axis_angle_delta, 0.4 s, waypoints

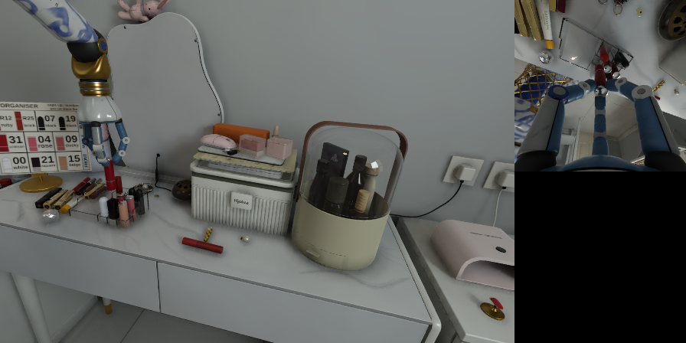R 494 92 164, 0 -10 -100, 54 -84 8, 17, tips 0 -15 147, 15 9 147, -15 8 146. Base. Camera 337 -591 419, 65 66 -39, 74 -67 9

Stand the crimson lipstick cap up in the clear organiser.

position: -0.2 0.0 -1.9; rotation: 0.69 -0.07 0.72 2.2; gripper: 0.2; thumb: 0.0 0.4 -0.2; index: -0.6 -0.4 -0.3; middle: 0.6 -0.3 -0.2
base: 0.0 0.0 0.0
